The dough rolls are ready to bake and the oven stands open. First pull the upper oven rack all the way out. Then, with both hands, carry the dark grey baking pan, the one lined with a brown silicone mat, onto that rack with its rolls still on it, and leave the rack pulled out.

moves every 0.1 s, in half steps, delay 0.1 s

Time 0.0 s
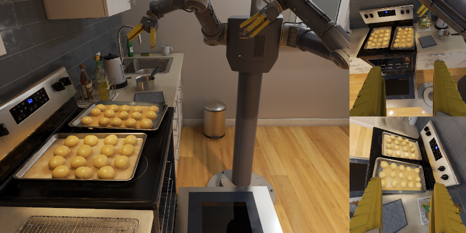C526 R450563601460565435408471528110e525510571 L580548565420560504504500600110e672566512

hold
R497502496504498502500
R493504492510494507496
R487508485522488515500
R480514477534482522496
R474518470542478528500
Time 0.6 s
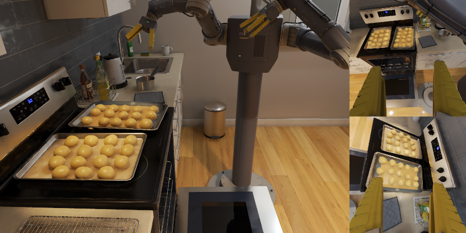C526 R448564598459569440409461518104e526515568 L580548565420560504504500600110e672566512

R471522469546476530496
R473522468548474529500
R473522468548472529495e512618466
R476522467547470526500e508618473
R479524466548470525496
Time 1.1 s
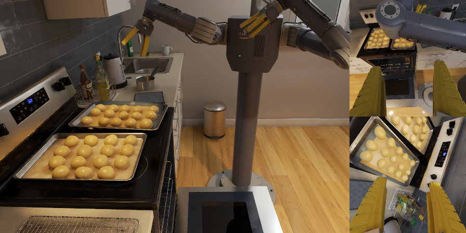C526 R441569591452578460422441478094e531543556 L580548565420560504504500600110e672566512

R480524467548470525500
R483524466549468523496
R486524463550468521500
R492526461551468519495
R496526461550466517500
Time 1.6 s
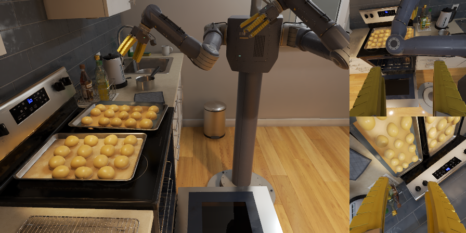C526 R436576580442580485451451427085e533573554 L580548565420560504504500600110e672566512

R499528460550466515496
R503528460551466513500e507596519
R507530457551466513495
R511532457550466510500
R517532455551466508495
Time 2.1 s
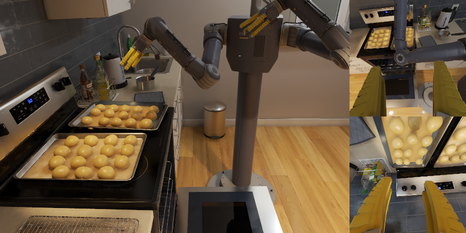C526 R437584569434575504484491402076e536599558 L580548565420560504504500600110e672566512

R521530455552466507500
R523532456552466507495
R528534454552466507500
R533534453551466504495
R535532454552466502500e510554531
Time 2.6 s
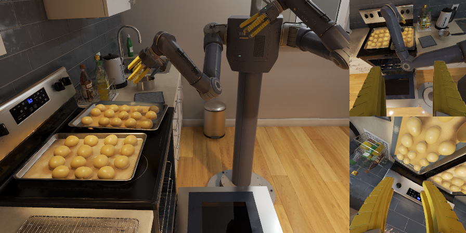C526 R444592556426565517514540409066e540618565 L580548565420560504504500600110e672566512

R539532454552466502495e508552530
R542532453552464502500
R544530452550464501495
R549530452551464500500
R551532451551464500495
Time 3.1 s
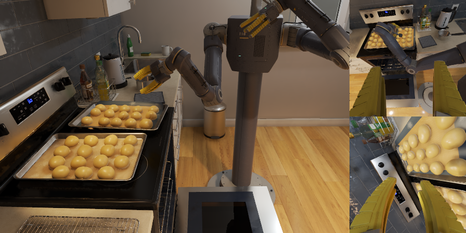C526 R455601543418554521538577448056e544631573 L580548565420560504504500600110e672566512

R553532452549464499500
R555532453550464497496
R557534454552462498500e510528522
R559536455550462497500e507528523
R560538457550464497500
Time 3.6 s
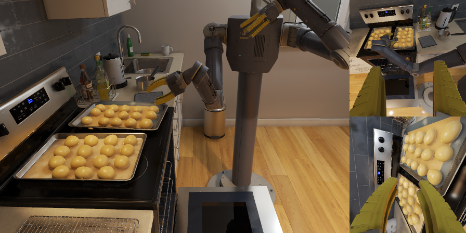C526 R469609531413546516547588500049e548639579 L580548565420560504504500600110e672566512

R561540455550464497500
R560544457552464498500
R558548461552464498500
R559554464552466498500
R558558465553466496500
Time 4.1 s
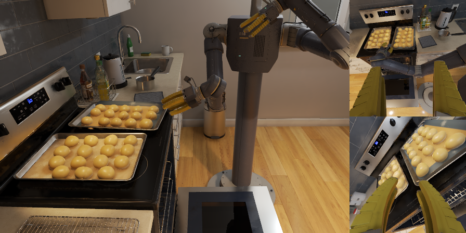C526 R487622518410542507537570561049e551645584 L580548565420560504504500600110e672566512

R555564468553466496500
R551570471553468496500
R549574476554468497500
R547580480555468495500e497514516
R540586486554470494500
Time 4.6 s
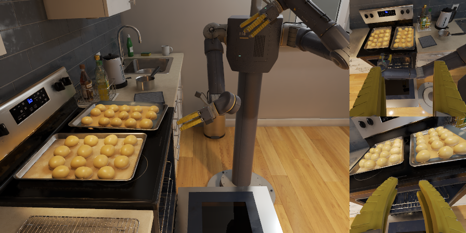C526 R500639511410543501517533593049e554649589 L580548565420560504504500600110e672566512

R534588489554470494500
R529592496555470495500
R522598501554470492500
R512602508554470492500
R505602513554470492500
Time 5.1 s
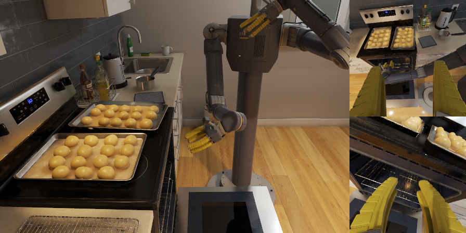C526 R509666509412548499486476596049e553653593 L580548565420560504504500600110e672566512

R497606521555470490500
R488608525554470488500
R478606534554470488500
R473606538552470487500
R468604545551470486500e448510526
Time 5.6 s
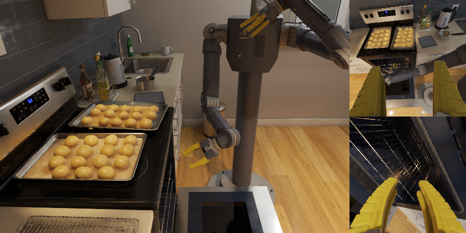C526 R506696516416555502459435564049e545657599 L580548565420560504504500600110e672566512

R462600548551470486500
R458594551549470485500
R458586551544470485500
R465566541535474487500
R476544528524482491500
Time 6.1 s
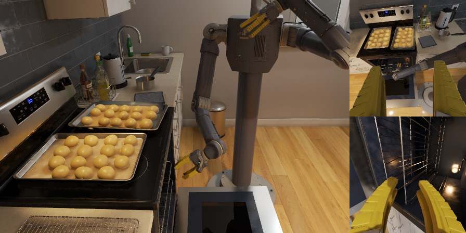C526 R496721529422562506439422516049e532659607 L580548565420560504504500600110e672566512

R489522515513490495500
R497508505
hold
R500500500
hold
R496504500
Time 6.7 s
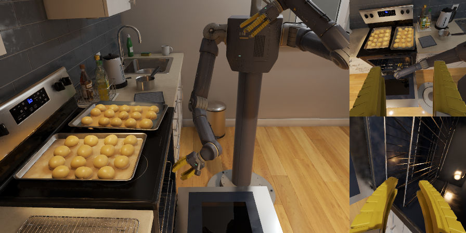C526 R494726532423564506436423505049e528659609 L580548565420560504504500600110e672566512

R489510499500500500496
R478520499
R466532497
R460538497
R459540498
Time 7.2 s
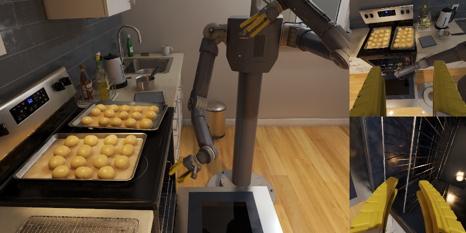C526 R488731532423564507437423505048e527657606 L580548565420560504504500600110e672566512

R462534500
R466530502
R476522500
R484516501
R491508500
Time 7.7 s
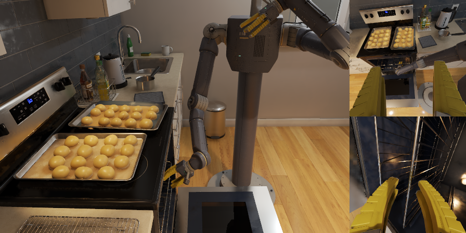C526 R479739532423564506436423505047e527653599 L580548565420560504504500600110e672566512

hold
hold
R500500500500500500460
R500500500500500500460
R500500500500500500460
hold
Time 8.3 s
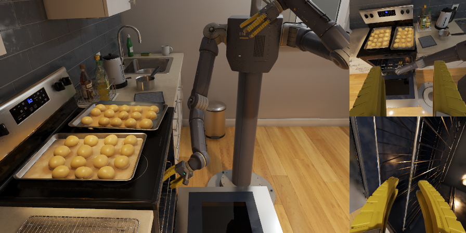C526 R478740532423564506436423505047e527652599 L580548565420560504505500600110e672566512

R500500500500500500460
R500500500500500500470
hold
hold
R504502500
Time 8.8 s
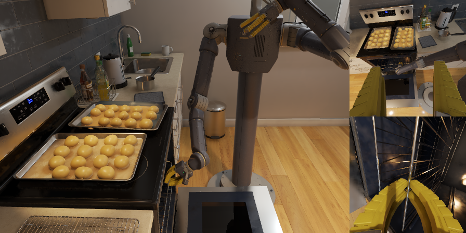C526 R478740532423564506436423505000e527652599 L580548565420560504505500600110e672566512

R513502500499500497500
R529502498
R553504496500500496500
R573504494500500496500
R592504492499500493500
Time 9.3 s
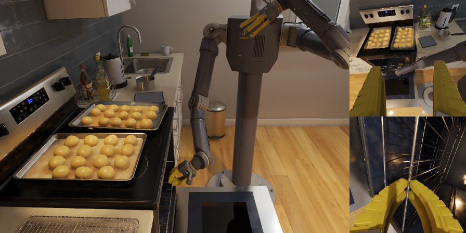C526 R485740531425566506434425505000e528653600 L580548565420560504505500600110e672566512

R603502493499500493500
R608502491499500493500
R608502491499500493500
R608504491500500491500
R608502491500500491500
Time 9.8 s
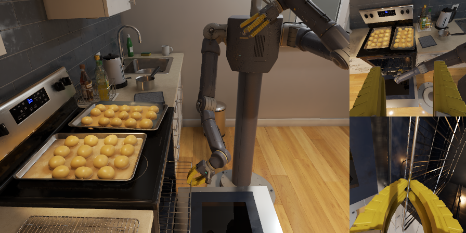C526 R511740529429571505430429506000e539657601 L580548565420560504505500600110e672566512

R608502491499500493500
R605502492499500493500
R598502493499500493500
R585502493501500494500
R567502494500500496500
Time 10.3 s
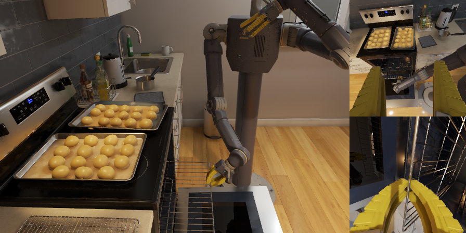C526 R537740527434575505425434506000e555657599 L580548565420560504504500600110e672566512

R549500494
R535500496499500497500
R526500497
hold
hold
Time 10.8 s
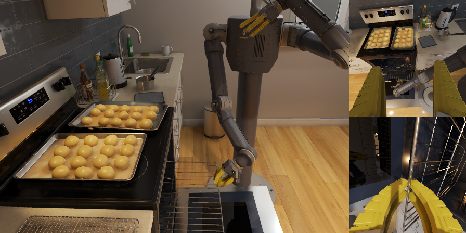C526 R545741527435576505424435506000e561655597 L579548565420560504505500600110e672566512

hold
R510500498
R504500500501500498540
R503500499500500500540
R504500497500500500540
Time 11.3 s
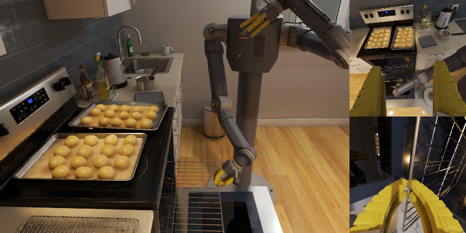C526 R545741527436577505424436506000e561656597 L580548565420560504504500600110e672566512

R505500498500500500540
R500498500500500500534
R499500502 L500500500
hold
hold
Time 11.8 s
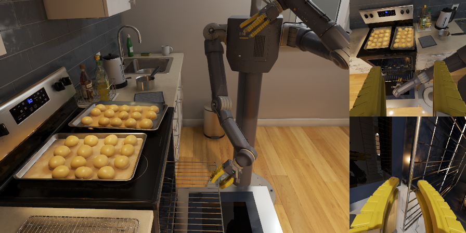C526 R546741527436577505423436506043e561656597 L579548565420560504505500600110e672566512

R501496498
R508484497
R517468492497500501500
R512440479494502504500
R499416464489502506500
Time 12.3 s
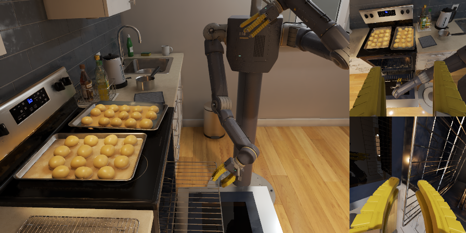C526 R548735525436577504424436507043e562657598 L580548565420560504505500600110e672566512

R481402451485502508500
R465396446482504511500
R457394445479504512500
R455394446478502510500e466488482
R456392444478502510500
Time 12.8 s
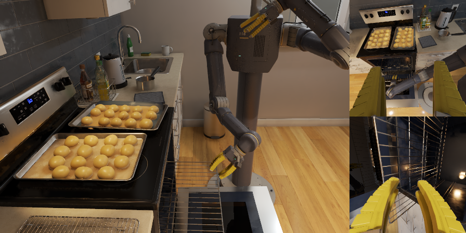C526 R541708512430571494429432520043e558657598 L580548565420560504505500600110e672566512

R456392444478502510500
R453394445478500510500
R451396444478500510496
R449398443476500509500
R447400442477498507500
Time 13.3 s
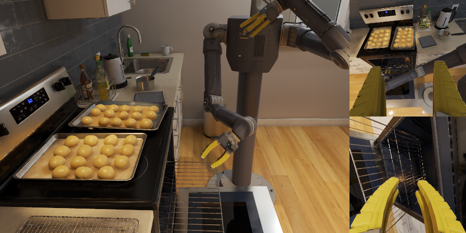C526 R528679497425563480435433535043e549651592 L580548565420560504505500600110e672566512

R443404442480498506500
R439406443480498506496
R436408444479496503500
R431410445479496503497
R425412447480498504500
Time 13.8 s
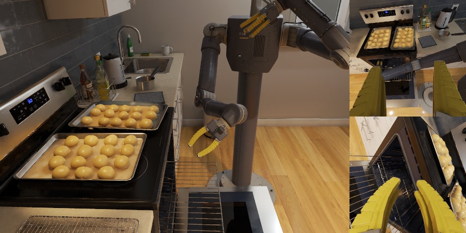C526 R512653481423554467437438547036e536641583 L580548565420560504504500600110e672566512

R422414450481498502497
R417418455480496500500
R411422459480496500497
R406426465480496500500
R401428471479496497497
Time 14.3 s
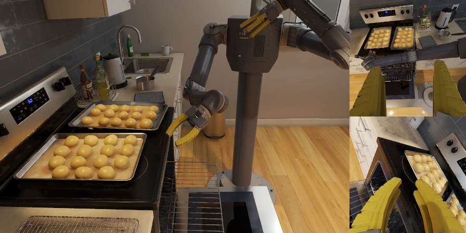C526 R491632470423547457437445555033e520626577 L580548565420560504504500600110e672566512

R395436480478494496500
R390442484478492494496 L498500499500500500497
R385452495481492493500 L493506497503498499500
R382460507480492491497 L485512491507496499487
R382472522482492487500 L470522479512492499500
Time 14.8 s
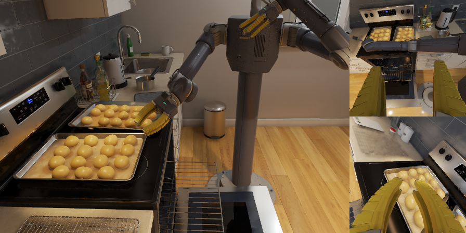C526 R459614465427540444431461561028e500614580 L579549564420560504503498600110e672566512

R383478534483490485497 L457532469516488499475
R386486546483490485500 L445542461521484499500
R389492558483490485500 L439546456523480498482
R399498570482492483500 L435550454523480498500
R405498581482494481500 L433552453525480498479
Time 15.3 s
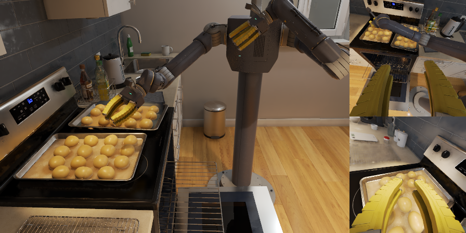C526 R428609477438539432423481560026e479611596 L565559555421561504490480597072e666577513

R416500591485494480500 L433552455525480498500
R423502599485496480500 L431554454525478498482e456554513
R434504604483498479500 L431556459526478497500e453554516
R442504610484500477500 L433556460526480497487e454552518
R450504616485504475500 L431558463523480498500
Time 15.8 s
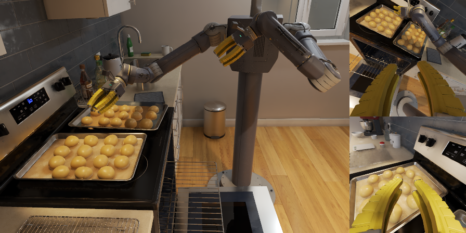C526 R409609500447539425419503559026e462611624 L548573544422562505473460588047e655591516

R458504617487506476500 L430560465522480499491
R464508620489508477500 L430562470523480498500
R467508622489512475500e479480620 L431562472523480498495
R469510623492518474500 L432564475523480498500
R474514622494522475500 L431564477522480499496
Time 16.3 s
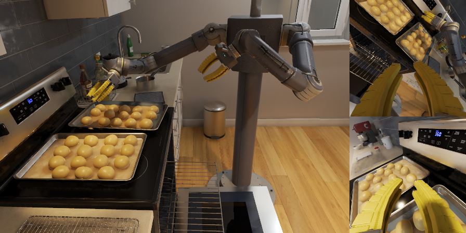C526 R397610536450541424429531563026e453607658 L527591534423563506456441568030e643604522

R475518619497526474500 L432562479521482499500
R477520615500528476500e493448590 L435562483521482499500
R477524611505534476500e498448576 L435564483521482499500
R479528612508540477500e498446561 L433566487521482499500e458520529
R478532609512546484500e499456544 L432566486521482499500e456516528
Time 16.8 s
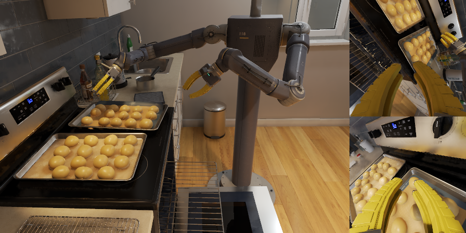C526 R391615567442552438457545578026e451594684 L509609529423564506446430547027e629614531

R480534603515548487500e502476529 L432566484521482499500e454514532
R481538602512550493500e506498520 L433566487521482499500e457506526
R485542603512550497500e509514518 L435566487521482499500e460494519
R488544605512548503500e513532519 L442560488518484500500e460490519
R489542603511544510500e518544522 L448552489516486499500e461488517
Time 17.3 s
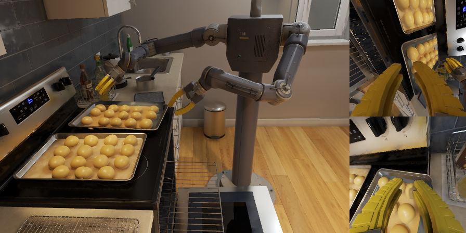C526 R387624592428562469494539592026e452590693 L493625526424564507439425525027e617616538

R492536584507534508500 L460538492512488499500e466488515
R494526561506522507500 L470524493509492500500
R496514536504512506500 L485512495
L495504497
R497508505500504500500
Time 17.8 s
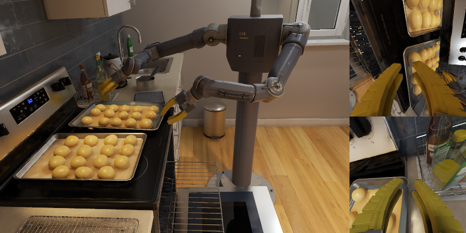C526 R386631610419558492516534593025e456598698 L483635524424564508437424512027e609614543

hold
hold
R492512503 L496506500
R483518503 L489514499
R471528502 L481526502
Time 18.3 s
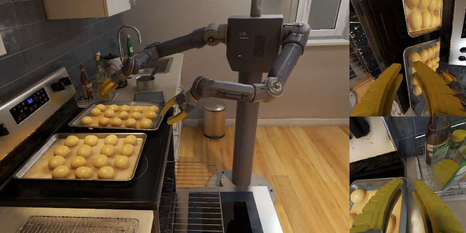C526 R385631610419558493517534592026e456598698 L482636524424564508437423512027e609614543

R460540501 L474534503
R459552498 L470538503e475496517
R460562497 L467534504e474488514
R467552496 L470526503e473486516
R471554495 L470520503
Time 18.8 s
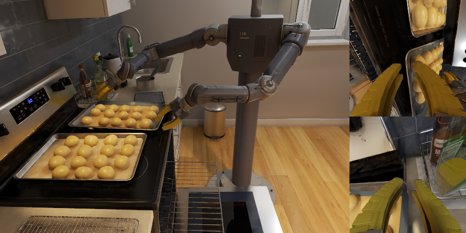C526 R378638609419559495518533593026e455598694 L475645525424564508437423512027e602613547

R487538494 L476510504500498500500
R487548494 L476504504
R489552495494496499497 L477504502
R489554495 L484506501
L488506501
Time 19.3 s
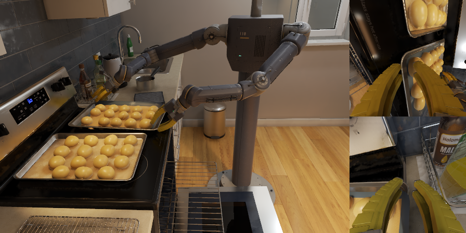C526 R376641608420560497518528594025e455602690 L470646526424564507437424511028e595609552

R490550498
hold
R500502500496500503474 L497504501499500502473
hold
L497504501
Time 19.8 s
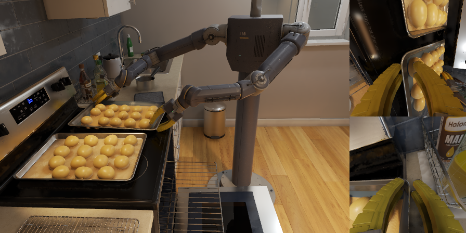C526 R375647607419559493517534592019e456605690 L469646526424565508436424511027e594608552

hold
hold
L496494503
R500500500503500499500
hold
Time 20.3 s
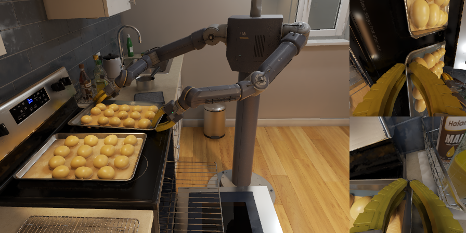C526 R374647607419558492517535592005e456605691 L469647526424564507436424511008e594609553

hold
hold
R503500499
hold
hold
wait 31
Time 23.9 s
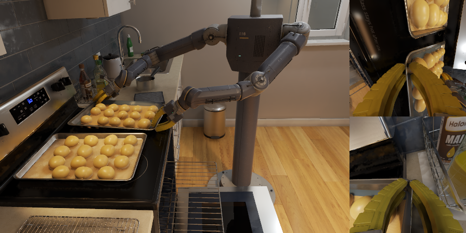C526 R374647607419558492516535592004e456605691 L469647526423564508437423510007e594609553

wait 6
R503498499 L498492504
R503496499500502500500 L498490504
R504490500 L499484502496502500500
R507480499497502501500 L502476501495502502500
R508468497496502503500 L505468503492500503500
R511456496496500505500 L508458502489502506500
